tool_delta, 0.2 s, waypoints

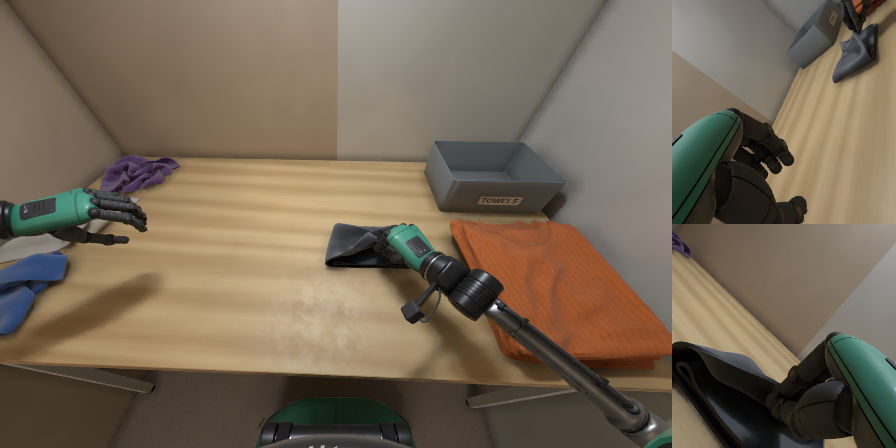R 106 432 323, -29 81 51, -42 -59 69, 0, tips 14 45 123, 22 47 125, 3 52 126, -13 47 122, -28 49 110. L -413 342 294, 27 89 36, -81 42 -41, 31, tips 15 -24 124, 21 -69 125, 4 -69 125, -13 -70 122, -28 -72 109. Base. Head 0 40. Camera 497, 0 73 68, 100 0 0

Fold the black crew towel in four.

R487490497500501499500t507540475i496477487m502486492r500500500l500500500 L499500500500500500501t500500500i500500500m500500500r500500500 B500500500 E500500
